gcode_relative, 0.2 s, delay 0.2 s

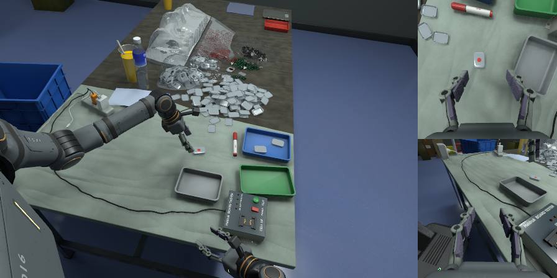R 452 41 68, -21 90 -37, 97 22 0, 54. L 591 394 103, 40 -17 -90, -40 -92 0, 80. Camera 233 -213 865, 41 55 -73, 84 -55 6

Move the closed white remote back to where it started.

T2 G91 G1 X-0.3 Y0.2 Z0.2
